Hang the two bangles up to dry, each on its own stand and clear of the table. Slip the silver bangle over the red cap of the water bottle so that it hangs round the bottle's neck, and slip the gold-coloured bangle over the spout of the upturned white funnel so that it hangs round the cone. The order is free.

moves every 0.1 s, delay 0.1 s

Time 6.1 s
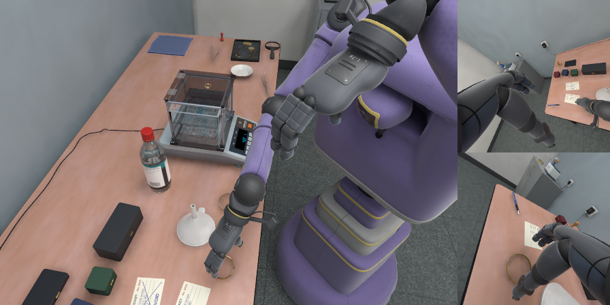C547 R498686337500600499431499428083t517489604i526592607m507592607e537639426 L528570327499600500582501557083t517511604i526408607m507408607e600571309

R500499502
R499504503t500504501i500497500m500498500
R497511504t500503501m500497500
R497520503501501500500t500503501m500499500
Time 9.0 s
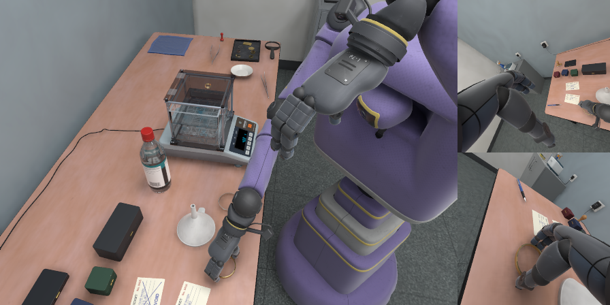C547 R496701338499600500430500428065t517500606i526581607m507581607e541641423 L528570327499600500582501557083t517511604i526408607m507408607e600571309

Rt500503500i500498500
Rt500504501m500501500
Rt500508501i500495500m500497500
hold
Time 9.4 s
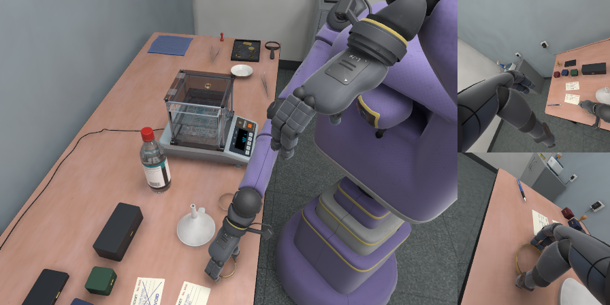C547 R497701338499600500430500428062t517502606i526579607m507579607e541641423 L528570327499600500582501557083t517511604i526408607m507408607e600571309

R501498501t499506500
R501497501i500495500
R501495501
R501492501
R500488502
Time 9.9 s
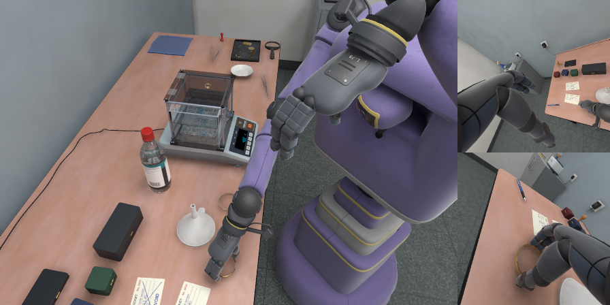C547 R496700338500600500430500428061t517502606i526579607m507579607e541641423 L528570327499600500582501557083t517511604i526408607m507408607e600571309

R500484503
R499479503500501500500e492496506
R497474505500504500500
R495470508500507500500
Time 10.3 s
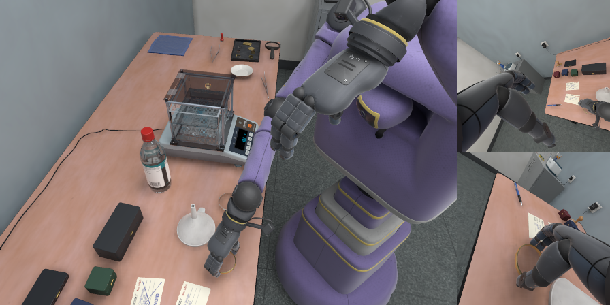C547 R496694339500600500430500429061t517502606i526579607m507579607e538640426 L528570327499600500582501557083t517511604i526408607m507408607e600571309

R494468511500511499500
R492468513501514499500
R490468515501516499500
R488469518501516499500
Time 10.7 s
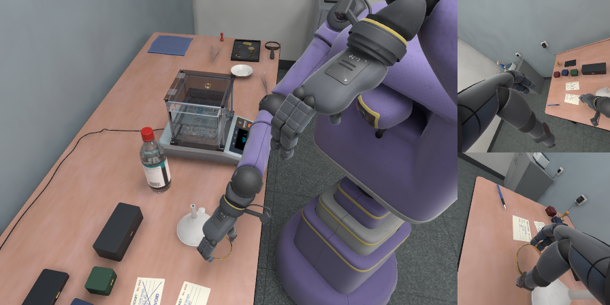C547 R493681343501600501420501440061t517502606i526578607m507579607e535639429 L528570327499600500582501557083t517511604i526408607m507408607e600571309

R487470520501517499500
R486473522501516499500
R485478523501515499500
R484482524501513499500e490493507
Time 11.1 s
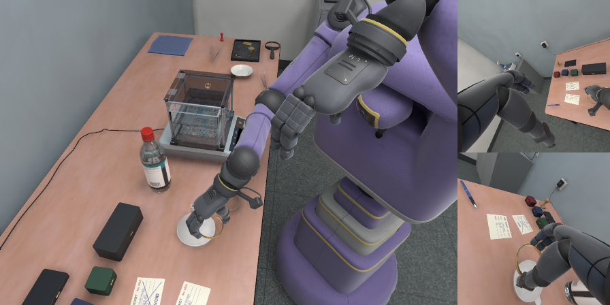C547 R488670350503600501409503460061t517502606i526578607m507579607e532637431 L528570327499600500582501557083t517511604i526408607m507408607e600571309

R485486523500510499500e490494509
R487491520500506500500
R489495517501503500500
R492498513
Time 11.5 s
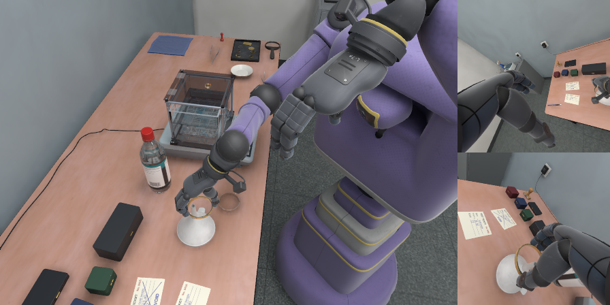C547 R481663360504600501403504476061t517502606i526579607m507579607e528636436 L528570327499600500582501557083t517511604i526408607m507408607e600571309

R495499509
R498500506
R499501504
hold
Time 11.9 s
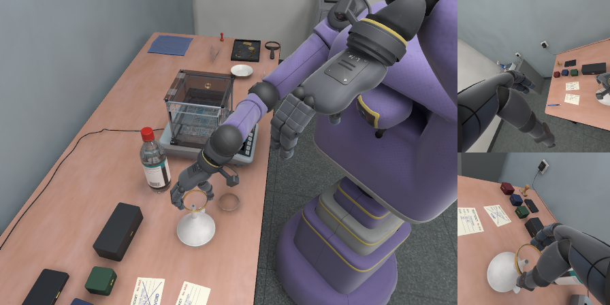C547 R478663365504600502403505478061t517502606i526578607m507579607e527636439 L528570327499600500582501557083t517511604i526408607m507408607e600571309

hold
hold
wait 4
R499504501
R497512502499500500500
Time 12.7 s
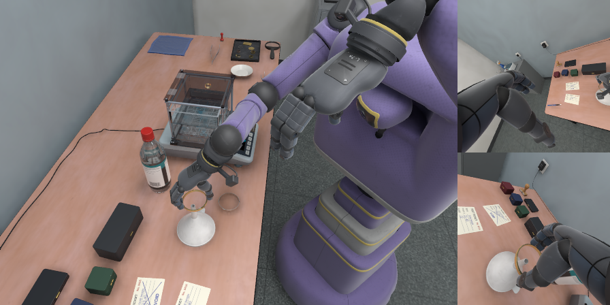C547 R477663365504600502403505478061t517502606i526579607m507579607e527636439 L528570327499600500582501557083t517511604i526408607m507408607e600571309

R498523502
R500531502
R501534501499500501500
R501533500
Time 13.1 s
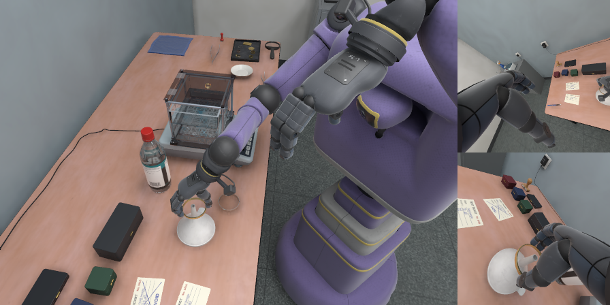C547 R476675366504600501403505478061t517502606i526579607m507579607e529639440 L528570327499600500582501557083t517511604i526408607m507408607e600571309

R502526500
R502517500
R501511500500500500500
R501508501t500505500i500496500m500498500
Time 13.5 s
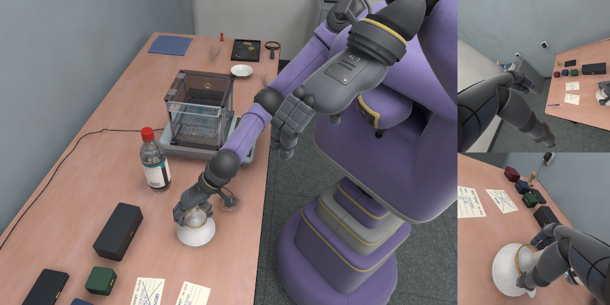C547 R476686366504600500403504478061t517502606i526578607m507579607e532642440 L528570327499600500582501557083t517511604i526408607m507408607e600571309

R501504501t500502500i500499500m500499500
Rt500499500i500501500m500501500
Rt500497500i500503500m500504500
Rt500495500i500505500m500505500
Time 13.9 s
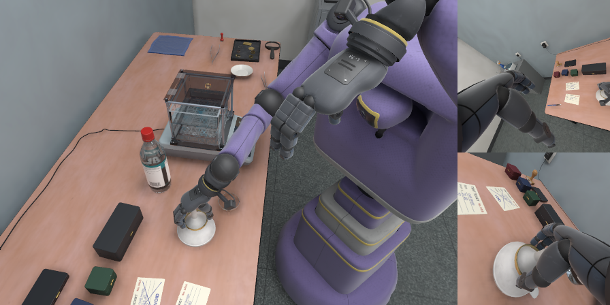C547 R476688366504600500403504478063t517501606i526579607m507580607e533643439 L528570327499600500582501557083t517511604i526408607m507408607e600571309

Rt500492500i500508500m500508500
Rt500494500i500506500
hold
Rm500501500
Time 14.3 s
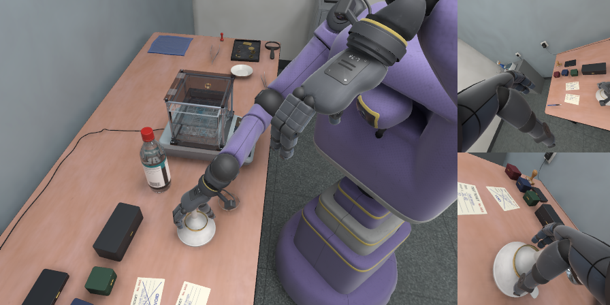C547 R476688366504600500403504478078t517493605i526587607m507587607e533643439 L528570327499600500582501557083t517511604i526408607m507408607e600571309

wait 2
R501493501t500496499i500504500m500504500
R501486501
R501477501e493493501
R502471503i500502500m500502500e491492504
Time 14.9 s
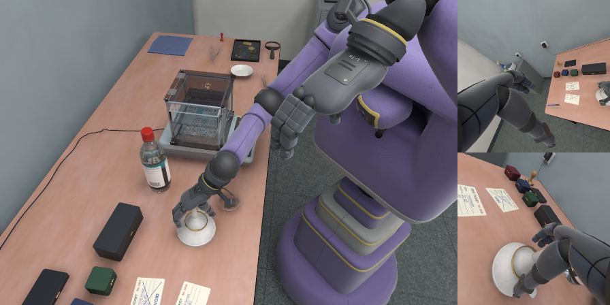C547 R476685366504600500403504478083t517491605i526590607m507590607e532642440 L528570327499600500582501557083t517511604i526408607m507408607e600571309

R506471512
R512477523
R520488531500500501500
R528499535500500502500
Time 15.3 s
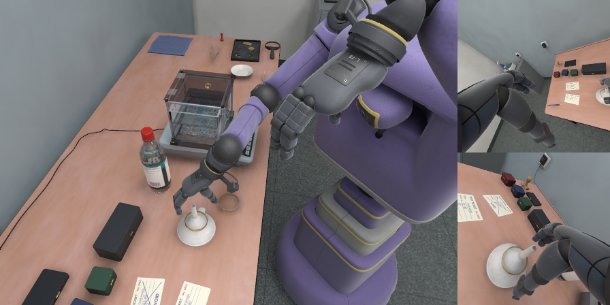C547 R478675369504600500403504478083t517489604i526592607m507592607e529642446 L528570327499600500582501557083t517511604i526408607m507408607e600571309

R533507533499500502500
R536511527499500502500
R534514519
R529516512500500501500e512509516
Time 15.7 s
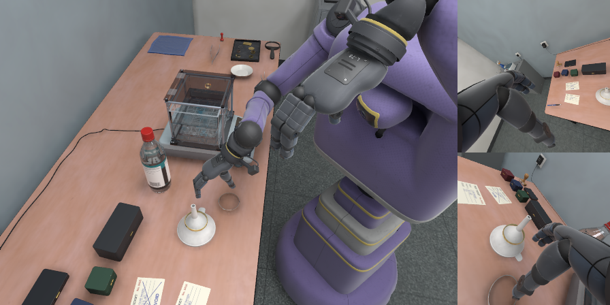C547 R492677385500600499403500478083t517489604i526592607m507592607e535650463 L528570327499600500582501557083t517511604i526408607m507408607e600571309

R521514507
R514512503
R508508501
R503504500
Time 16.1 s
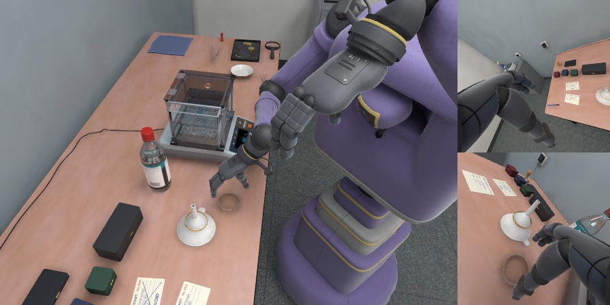C547 R501683388499600499403499478083t517489604i526592607m507592607e540653468 L528570327499600500582501557083t517511604i526408607m507408607e600571309

R501501500
hold
hold
R500505501t500502501i500498500m500499500
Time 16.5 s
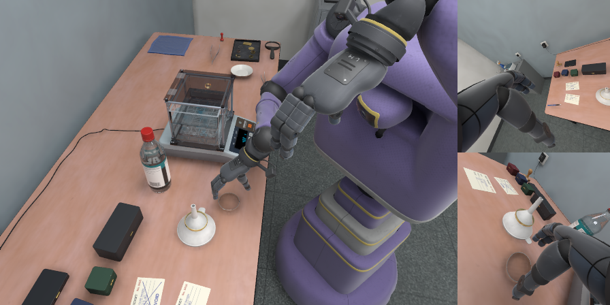C547 R502685388499600499403499478083t517489604i526592607m507592607e540654469 L528570327499600500582501557083t517511604i526408607m507408607e600571309

R499513502t500506502i500495501m500497501
R500522502t500502501i500498500m500499500
R500527502501501500500t500505501i500495500m500497500
R500523501t500499499i500499499m500499499
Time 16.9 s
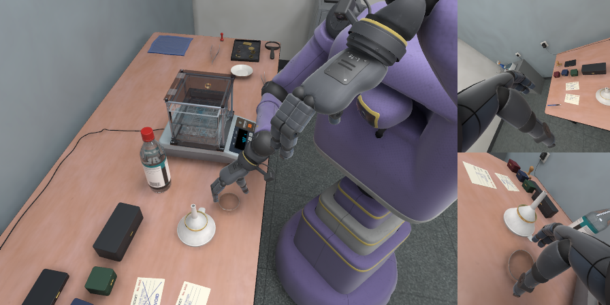C547 R501691389500600499403500478081t517493605i526590607m507590607e542655469 L528570327499600500582501557083t517511604i526408607m507408607e600571309

R501517501500500500500t500499500
R501511501
R501507500t500499500
R501503500
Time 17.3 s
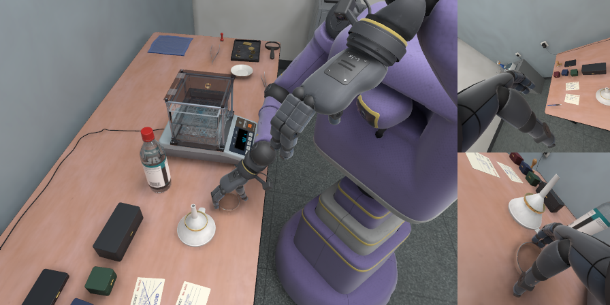C547 R501700389500600500402500478080t517493605i526589606m507589606e544656469 L528570327499600500582501557083t517511604i526408607m507408607e600571309

hold
hold
Rt500506500i500493500m500493500
Rt500513500i500487500m500487500
Rt500513500i500487500m500487500
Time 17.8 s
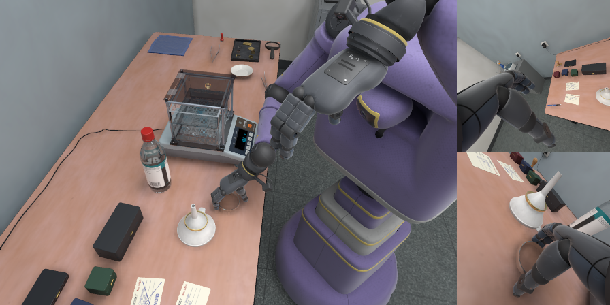C547 R501701389500600500402500478078t517493605i526587606m507587606e545656469 L528570327499600500582501557083t517511604i526408607m507408607e600571309

Rt500503500i500497500m500498500
Rt500506501i500497500m500499500
hold
Rt500508500i500495500m500497500
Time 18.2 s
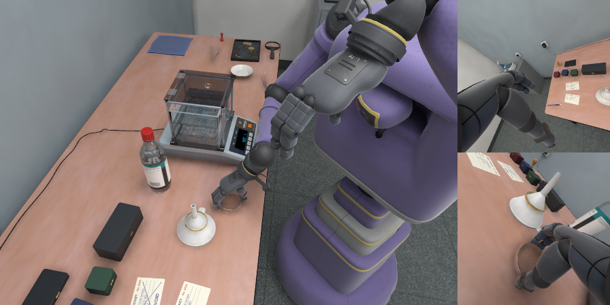C547 R501701389500600500402500478063t517500605i526579606m507579606e545656469 L528570327499600500582501557083t517511604i526408607m507408607e600571309

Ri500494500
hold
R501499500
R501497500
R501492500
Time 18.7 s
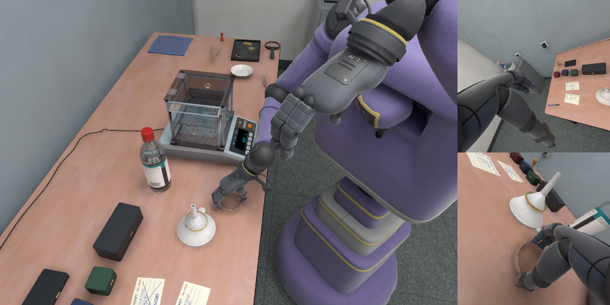C547 R501701389500600500402500478062t518502605i526579606m507579606e544656469 L528570327499600500582501557083t517511604i526408607m507408607e600571309

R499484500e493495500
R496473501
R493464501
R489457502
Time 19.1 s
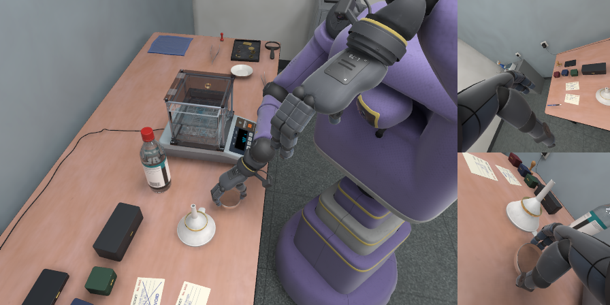C547 R500694389500600500402500478062t518502605i526579606m507579606e542655469 L528570327499600500582501557083t517511604i526408607m507408607e600571309

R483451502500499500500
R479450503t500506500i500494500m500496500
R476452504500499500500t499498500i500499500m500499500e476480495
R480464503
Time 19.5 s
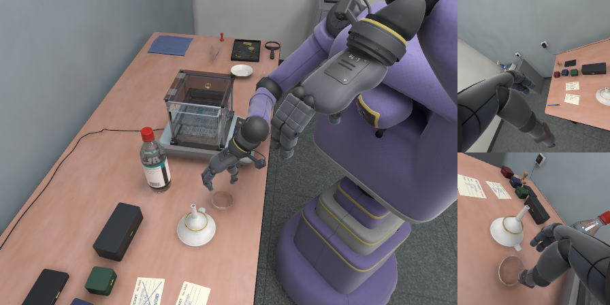C547 R493674390500600500403500477050t517509606i526574606m507574606e535649468 L528570327499600500582501557083t517511604i526408607m507408607e600571309

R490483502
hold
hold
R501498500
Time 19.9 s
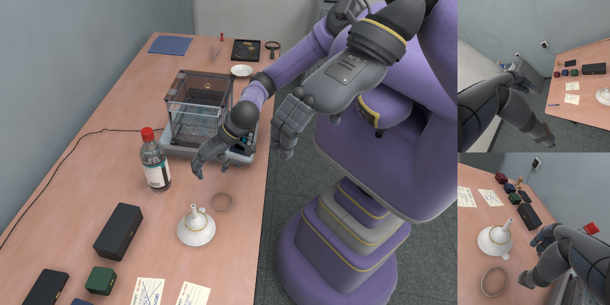C547 R488665391500600500403500477052t517506606i526574606m507574606e530645467 L528570327499600500582501557083t517511604i526408607m507408607e600571309

R502499500t500492500i500508500m500508500
R503501500500501500500t500486499i500515500m500515500
R504504500500502500500i500513500m500513500
R505508500500504500500
R506511500500506500500t500497500
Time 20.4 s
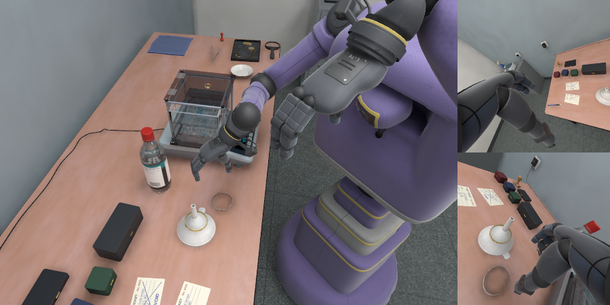C547 R489667391500600500402500479078t517494605i526588606m507588606e531646467 L528570327499600500582501557083t517511604i526408607m507408607e600571309

R507514500500508500500
R508517499500510500500
R509521499500514501500
R508524500500517501500
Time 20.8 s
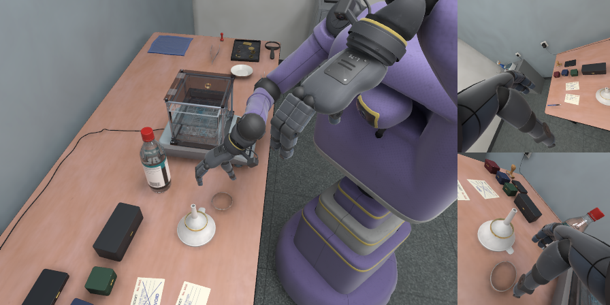C547 R491673391500600500400500490082t516492605i526589606m507589606e534649465 L528570327499600500582501557083t517511604i526408607m507408607e600571309

R506525500500518500500
R506525500500518500500
R505525500500517500500
R504525500500515500500
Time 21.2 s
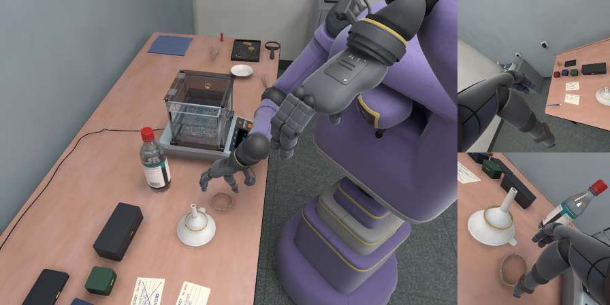C547 R494686390500600500402500520082t516492605i526589606m507589606e541654459 L528570327499600500582501557083t517511604i526408607m507408607e600571309

R503522500501512500500e506503488
R502519500500509500500
R501515500
R502512501500501500500
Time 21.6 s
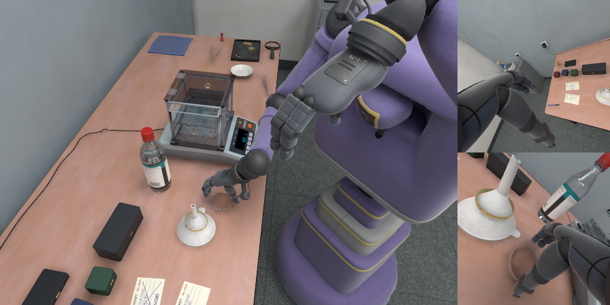C547 R494696390500600500407500536082t516492605i526589606m507589606e544656454 L528570327499600500582501557083t517511604i526408607m507408607e600571309

R501508501
R501505500
R501504500
R501503500
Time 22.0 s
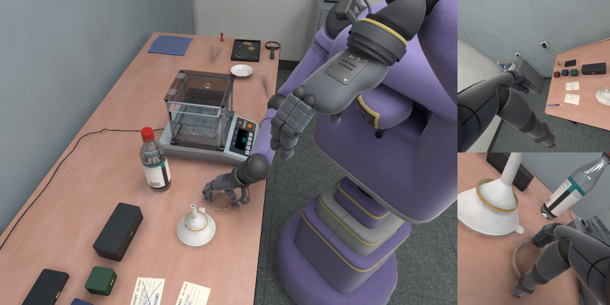C547 R494700390500600500407500536082t516492605i526589606m507589606e546657453 L528570327499600500582501557083t517511604i526408607m507408607e600571309

R501503500
R501502501
R501502501500500500500
R501502501
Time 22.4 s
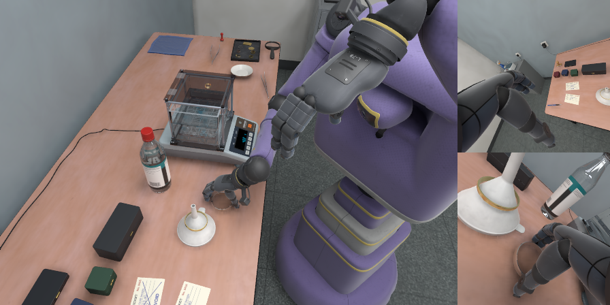C547 R494701390499600500407499536082t516492605i526589606m507589606e546657453 L528570327499600500582501557083t517511604i526408607m507408607e600571309

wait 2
Rt500509500i500491500m500491500
Rt500513500i500487500m500487500
Rt500513500i500487500m500487500
Rt501505501i500497501m500498501
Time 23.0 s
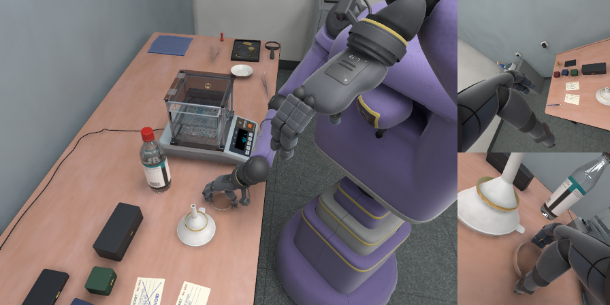C547 R494701390499600500407499537071t516497605i526584606m507584606e546657453 L528570327499600500582501557083t517511604i526408607m507408607e600571309

Rt501508501i500496500m500498500
hold
Ri500495500m500497500
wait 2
R502501501
R501498501
R501492501
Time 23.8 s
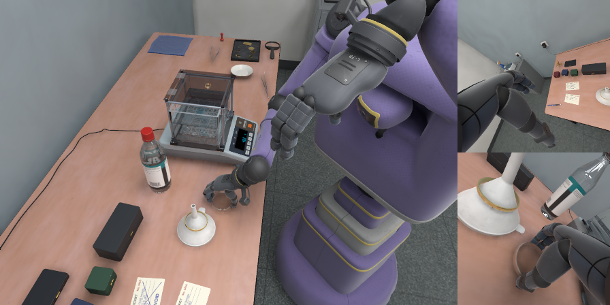C547 R494701390499600500407499536063t517501606i526579606m507579606e546657453 L528570327499600500582501557083t517511604i526408607m507408607e599571309

R499483500
R495473498
R490465496500499500500t499507500i500495500
R485458495500496500500e481485494
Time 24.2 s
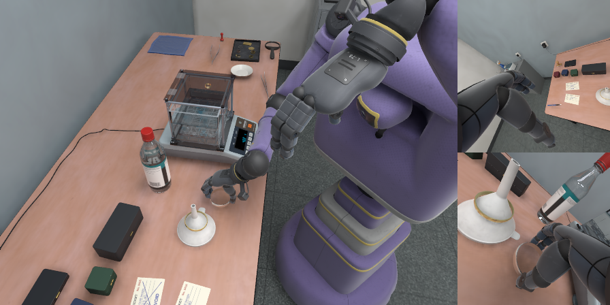C547 R493695390500600500407500536063t517501606i526579606m507579606e544656453 L528570327499600500582501557083t517511604i526408607m507408607e600571309

R481453494500492500500e477482496
R478452495500489500500e476481497
R476453496500487500500e476480499
R474454499500485500500e477478501
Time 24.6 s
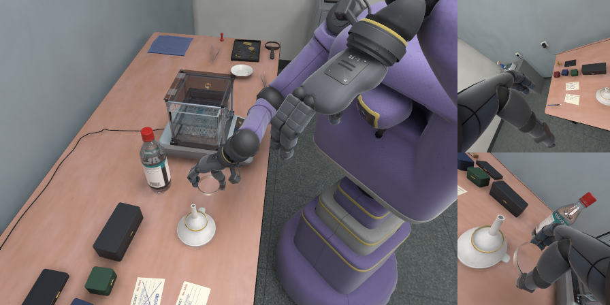C547 R484673387500600500403500524062t516501605i526579606m507579606e535649451 L528570327499600500582501557083t517511604i526408607m507408607e600571309

R472455501500484500500e478476503
R470457503500484500500e478475504
R469459506500484500500
R467461510500484500500
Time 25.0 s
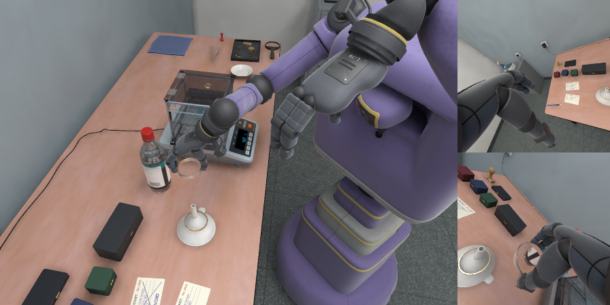C547 R471654388500600500400500499062t516501605i526579606m507579606e525639453 L528570327499600500582501557083t517511604i526408607m507408607e600571309

R466463514500485500500
R466467519500487500500
R466471523500489500500
R468478526499492501500
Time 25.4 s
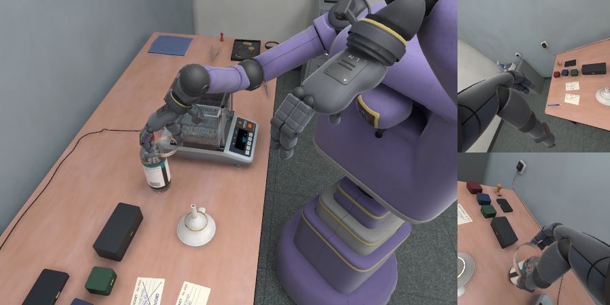C547 R455639395500600500402501478062t516501605i526579606m507579606e518628457 L528570327499600500582501557083t517511604i526408607m507408607e600571309

R473485526499495501500
R481491523
R488495517
R494499510
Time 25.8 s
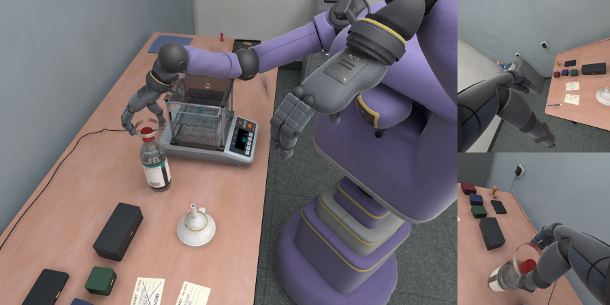C547 R444634405500600499404500472062t516501605i526579606m507579606e514622462 L528570327499600500582501557083t517511604i526408607m507408607e600571309

R498499506
R500499502501500500500
hold
hold
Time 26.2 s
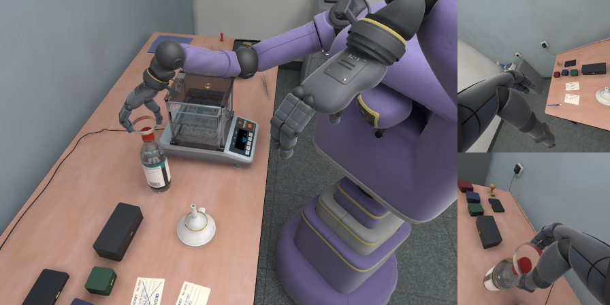C547 R443634407500600500404500472062t516501605i526579606m507579606e514621463 L528570327499600500582501557083t517511604i526408607m507408607e600571309

R502498500
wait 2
R502502502
R502507504
R502517504
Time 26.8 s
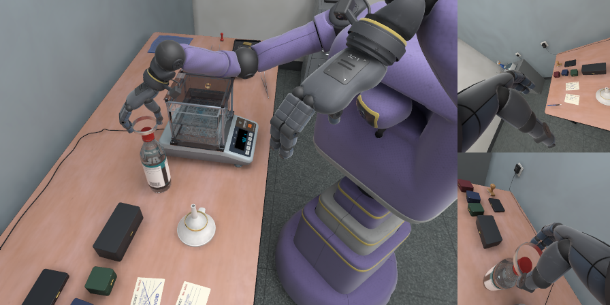C547 R443634407500600500404500472062t516501605i526579606m507579606e514622463 L528570327499600500582501557083t517511604i526408607m507408607e600571309

R502527502
R502532501
R502531500
R502525500
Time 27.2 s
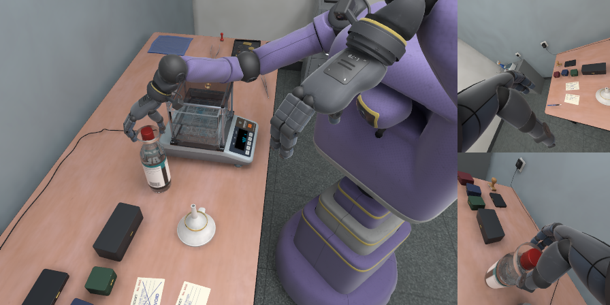C547 R443646409500600500404500472062t516501605i526579606m507579606e517627465 L528570327499600500582501557083t517511604i526408607m507408607e600571309

R502517500
R502511500
R502508500
R502504500
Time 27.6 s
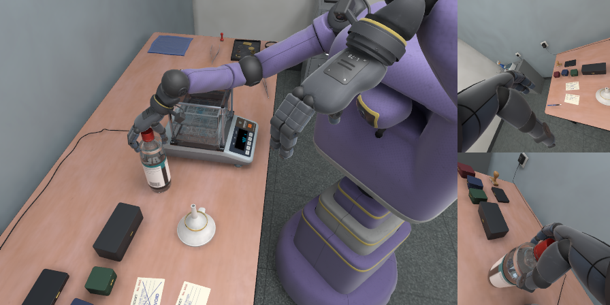C547 R443655409500600500404500472062t516501605i526579606m507579606e519630466 L528570327499600500582501557083t517511604i526408607m507408607e600571309

hold
R502499500
hold
Rt501506501
Rt500503500i500498500m500499500
Rt500499500i500501500m500501500
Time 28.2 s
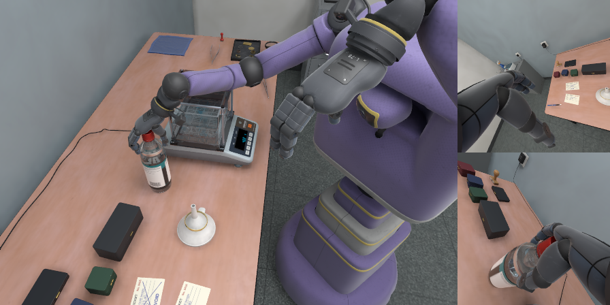C547 R443656409500600500404500472062t516501605i526579606m507579606e519631466 L528570327499600500582501557083t517511604i526408607m507408607e600571309

Rt500497500i500503500m500503500
Rt500495500i500504500m500504500
Rt500492500i500508500m500508500
Rt500494500i500506500m500506500
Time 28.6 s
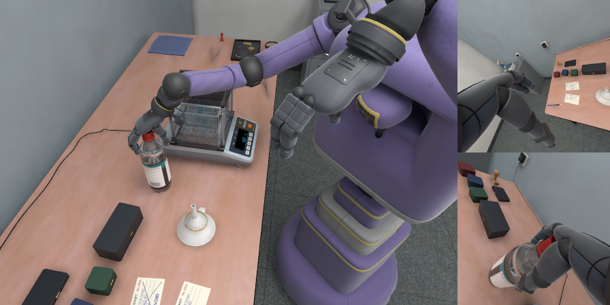C547 R443656409500600500404500472071t516497605i526583606m507583606e519631466 L528570327499600500582501557083t517511604i526408607m507408607e600571309

Ri500503500m500503500
Rt501499500i500502500m500502500
R501494500t501497499i500504500m500504500
R501487500i500504500m500504500
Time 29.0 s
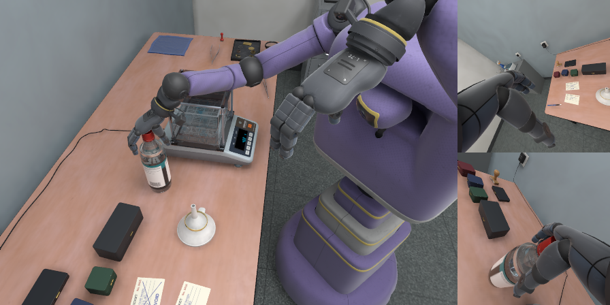C547 R443656409500600500404500472081t517492605i526588606m507588606e519631466 L528570327499600500582501557083t517511604i526408607m507408607e600571309

R501476500
R502465500e491485499
R509458502
R519456504
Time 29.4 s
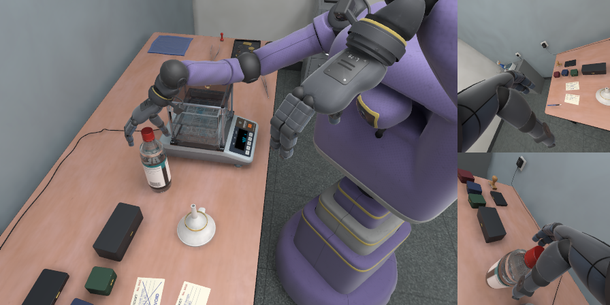C547 R443645409500600500404500472083t517489604i526592607m507592607e517627466 L528570327499600500582501557083t517511604i526408607m507408607e600571309

R530461508
R540469513
R542479517
R538486517
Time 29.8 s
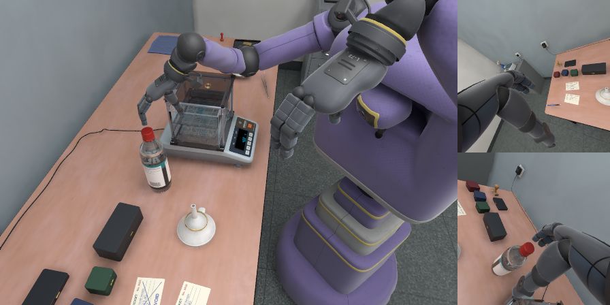C547 R457630413499600500404499472083t517489604i526592607m507592607e516625472 L528570327499600500582501557083t517511604i526408607m507408607e600571309

R529491513
R520495509
R512496505
hold
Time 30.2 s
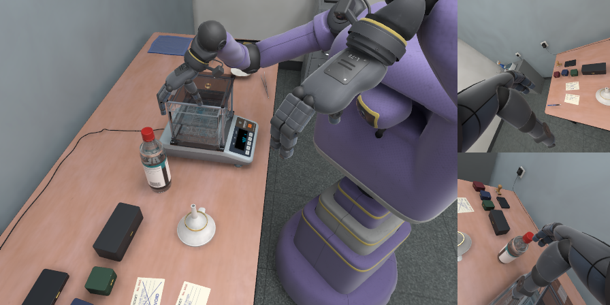C547 R468627418500600500404500472083t517489604i526592607m507592607e519627480 L528570327499600500582501557083t517511604i526408607m507408607e600571309

R502499500
hold
hold
hold
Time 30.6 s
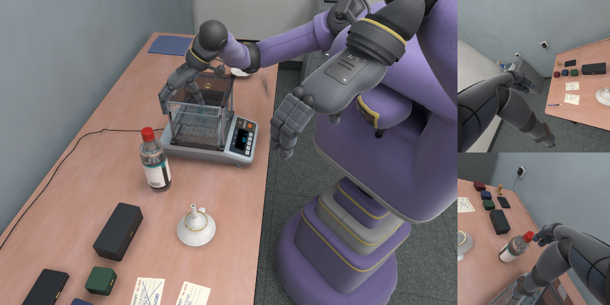C547 R469627418500600500404500472083t517489604i526592607m507592607e519627480 L528570327499600500582501557083t517511604i526408607m507408607e600571309

hold
hold
hold
hold
